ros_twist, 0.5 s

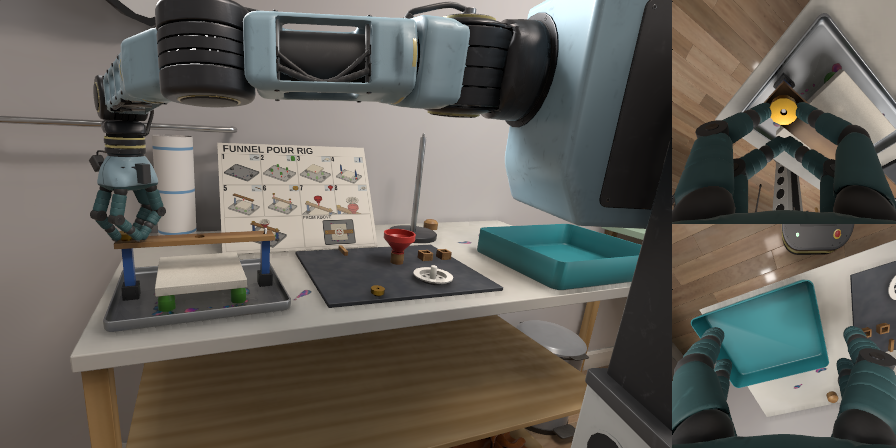R 441 -207 289, 0 0 -100, 0 100 0, 112, tips 19 -66 131, 19 66 131, -19 66 131, -19 -66 131. L 253 711 132, 0 0 -100, 87 -49 0, 19, tips 20 17 130, 19 -18 131, -19 -4 126, -19 5 126. Base. Camera -390 389 338, 96 -4 -26, -3 -100 6

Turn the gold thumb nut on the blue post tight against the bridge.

right_twist: {linear: {x: 0.000, y: 0.000, z: 0.000}, angular: {x: 0.00, y: 0.00, z: 0.00}}
right_gripper: {position: 0.112}
right_thumb: {thumb_x: 0.000, thumb_y: 0.000, thumb_z: 0.000}
right_index: {index_x: 0.000, index_y: 0.000, index_z: 0.000}
right_middle: {middle_x: 0.000, middle_y: 0.000, middle_z: 0.000}
right_ring: {ring_x: 0.000, ring_y: 0.000, ring_z: 0.000}
left_twist: {linear: {x: 0.000, y: 0.001, z: 0.003}, angular: {x: 0.00, y: 0.00, z: -0.03}}
left_gripper: {position: 0.020}
left_thumb: {thumb_x: 0.003, thumb_y: 0.062, thumb_z: 0.032}
left_index: {index_x: 0.000, index_y: -0.090, index_z: 0.060}
left_middle: {middle_x: 0.000, middle_y: -0.062, middle_z: 0.046}
left_ring: {ring_x: 0.000, ring_y: 0.062, ring_z: 0.046}
cmd_vel: {linear: {x: 0.000, y: 0.000}, angular: {z: 0.000}}
